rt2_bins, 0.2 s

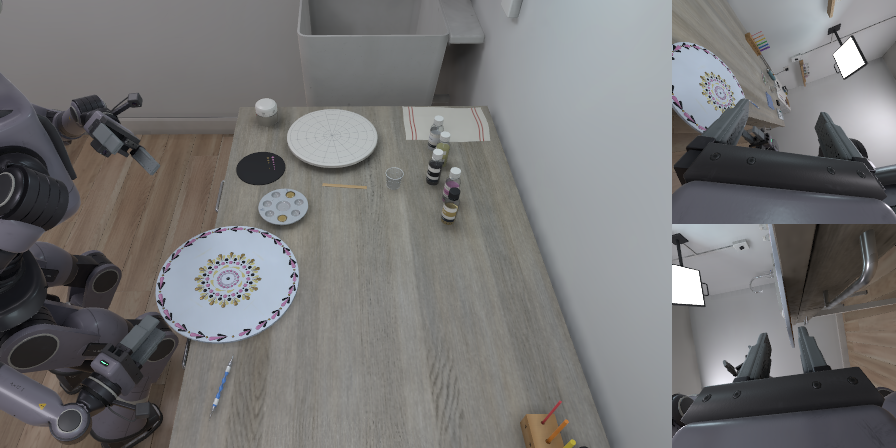R 97 -403 12, 96 29 1, 1 0 -100, 39. L 259 -176 222, -5 -100 -2, -52 1 85, 94. Camera -7 -1014 882, 48 47 -74, 70 -71 0

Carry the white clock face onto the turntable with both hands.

0 128 128 126 127 127 128 148 121 114 96 129 154 137 0
